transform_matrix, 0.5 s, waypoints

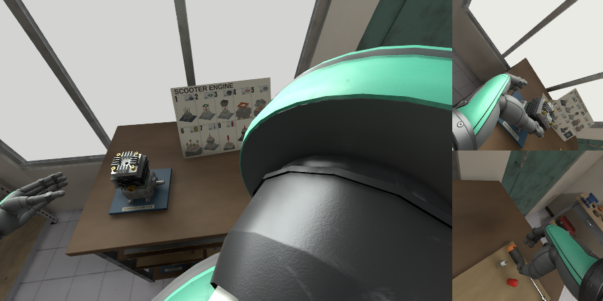R -6 -739 127, 5 2 -100, -34 -94 -4, 44, tips 15 17 124, 24 76 125, 6 76 125, -10 40 66, -21 39 60. L 563 -23 216, -23 -97 -12, -92 17 35, 96, tips 15 12 123, 21 -106 124, 4 -106 125, -13 -107 122, -28 -104 102. Base. Head -54 48. Camera 46 -64 644, 39 -55 -74, -81 -58 0
right matrix: 0.938 -0.341 0.053 -0.006 -0.343 -0.939 0.023 -0.739 0.042 -0.040 -0.998 0.127; gripper: 0.044; thumb: 0.015 0.017 0.124; index: 0.024 0.076 0.125; middle: 0.006 0.076 0.125; ring: -0.010 0.040 0.066; little: -0.021 0.039 0.060
left matrix: 0.320 -0.920 -0.228 0.563 -0.186 0.175 -0.967 -0.023 0.929 0.352 -0.115 0.216; gripper: 0.096; thumb: 0.015 0.012 0.123; index: 0.021 -0.106 0.124; middle: 0.004 -0.106 0.125; ring: -0.013 -0.107 0.122; little: -0.028 -0.104 0.102
base: 0.000 0.000 0.000
head: -0.948 0.830

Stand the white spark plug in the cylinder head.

right matrix: 0.981 0.192 0.010 0.024 0.192 -0.981 -0.009 -0.726 0.008 0.011 -1.000 0.128; index: 0.024 0.077 0.125; middle: 0.006 0.077 0.125
left matrix: 0.320 -0.919 -0.228 0.564 -0.186 0.175 -0.967 -0.023 0.929 0.352 -0.115 0.216
